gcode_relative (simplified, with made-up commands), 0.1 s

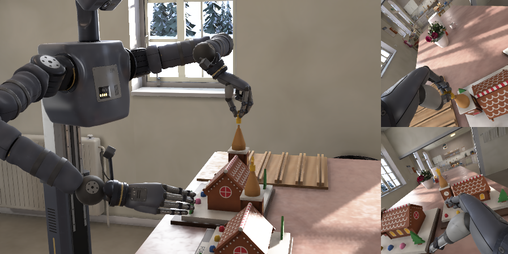R 533 -234 1024, 13 89 -44, 98 -4 20, 96, tips 15 -12 123, 21 106 124, 4 106 125, -13 107 122, -28 104 102. L 537 150 1184, 6 1 -100, -94 -33 -6, 1, tips 16 -37 124, 25 -52 126, 7 -55 125, -10 -42 56, -22 -41 51. Base. Camera 1211 -1238 1480, -51 83 -22, 85 52 -2

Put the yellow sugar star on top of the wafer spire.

T2 G91 G1 X-0.1 Y0.1 Z-1.4 A0.0 B0.0 C0.0 S0.0
